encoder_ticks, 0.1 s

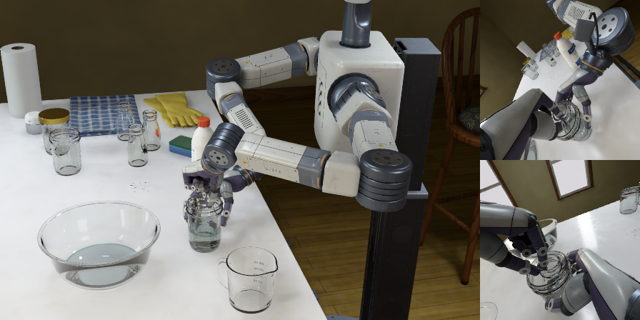R joints 83 -17 -110 95 -164 76 -11, 424 315 71, 21 79 -57, 97 -26 0, 71, tips 15 5 125, 21 91 125, 4 90 125, -13 86 122, -27 85 109. L joints -55 89 57 118 115 -61 -43, 418 334 129, 3 -4 -100, -46 89 -5, 0, tips 15 -41 124, 17 -54 125, 6 -44 67, -10 -40 60, -21 -39 54. Torso joints 721. Base. Camera 378 1692 900, -2 -90 -44, -100 2 1
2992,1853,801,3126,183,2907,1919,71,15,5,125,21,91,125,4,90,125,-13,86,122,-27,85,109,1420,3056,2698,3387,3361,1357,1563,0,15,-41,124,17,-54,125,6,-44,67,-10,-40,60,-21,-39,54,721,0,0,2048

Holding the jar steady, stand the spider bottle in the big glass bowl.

2992,1854,801,3127,182,2907,1920,56,17,44,118,20,69,124,5,78,124,-12,81,122,-27,85,109,1436,3018,2704,3377,3415,1362,1517,0,16,-49,122,18,-45,122,6,-44,64,-10,-41,57,-21,-40,52,721,0,0,2048
